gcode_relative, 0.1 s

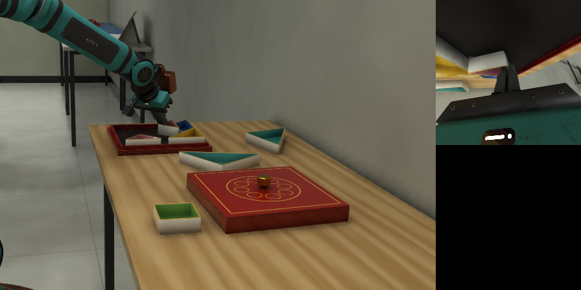R 724 1 59, 61 10 -79, -16 99 0, 3. Camera -533 -1137 458, 78 57 -27, 60 -80 4

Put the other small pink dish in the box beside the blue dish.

G91 G1 X0.6 Y-0.5 Z-2.3 A0.0 B0.0 C0.0 S0.5
